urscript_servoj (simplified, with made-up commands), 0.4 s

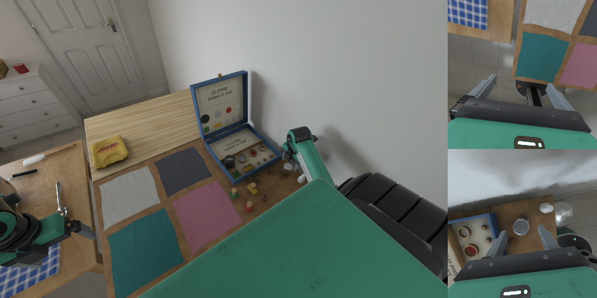R joints -7 28 27 103 -160 103 -110, 389 -595 883, 1 -17 -99, -100 0 -1, 68. L joints 35 49 -37 132 68 -114 62, 419 254 1075, 0 0 -100, 1 -100 0, 110. Torso joints 789. Base. Head -31 49. Camera 121 -41 1577, 56 -34 -75, -52 -85 0
right: servoj([-0.1234, 0.4809, 0.4669, 1.7941, -2.7953, 1.8017, -1.9125])
right: rq_move(97)
left: servoj([0.6122, 0.8605, -0.6512, 2.3053, 1.1795, -1.9958, 1.0833])
left: rq_move(0)
set_torso([0.789])
set_base([0.000, 0.000, 0.0000])
set_head([-0.5481, 0.8483])

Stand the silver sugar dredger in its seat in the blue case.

right: servoj([-0.1438, 0.5196, 0.4131, 1.7434, -2.7661, 1.7327, -1.8662])
right: rq_move(104)
left: servoj([0.6113, 0.8606, -0.6519, 2.3051, 1.1782, -1.9948, 1.0829])
